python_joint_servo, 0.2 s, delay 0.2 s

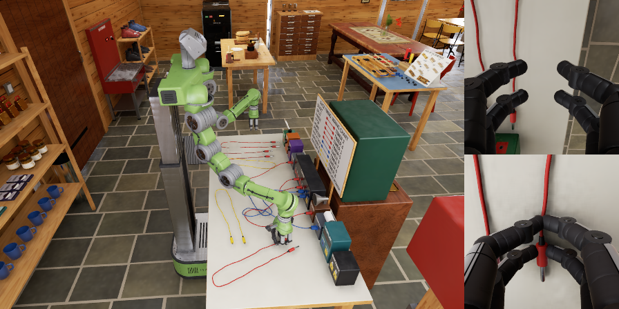R joints 42 10 35 55 133 125 -21, 424 -525 815, -5 -3 -100, -41 91 -1, 0, tips 18 -3 145, 18 6 146, -18 11 145, -18 -11 146. L joints 34 -18 63 70 64 -153 -60, 399 412 903, 0 0 -100, 0 100 0, 30, tips 18 23 147, 18 -23 147, -18 -23 147, -18 23 147. Torso joints 728. Base. Camera 186 -1363 1918, 2 82 -57, 100 -5 -3
right.servo_j([0.730, 0.171, 0.603, 0.958, 2.316, 2.179, -0.360])
right.gripper.move(0.000)
right.move_thumb(0.018, -0.003, 0.145)
right.move_index(0.018, 0.006, 0.146)
right.move_middle(-0.018, 0.011, 0.145)
right.move_ring(-0.018, -0.011, 0.146)
left.servo_j([0.592, -0.321, 1.104, 1.217, 1.121, -2.670, -1.039])
left.gripper.move(0.030)
left.move_thumb(0.018, 0.023, 0.147)
left.move_index(0.018, -0.023, 0.147)
left.move_middle(-0.018, -0.023, 0.147)
left.move_ring(-0.018, 0.023, 0.147)
torso.move(0.728)
base.move(0.000, 0.000, 0.000)

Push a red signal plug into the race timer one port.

right.servo_j([0.712, 0.095, 0.831, 0.959, 2.121, 2.460, -0.527])
right.move_thumb(0.018, 0.028, 0.122)
right.move_index(0.018, -0.037, 0.108)
right.move_middle(-0.018, -0.034, 0.111)
right.move_ring(-0.018, 0.035, 0.110)
left.servo_j([0.594, -0.322, 1.105, 1.218, 1.122, -2.671, -1.040])
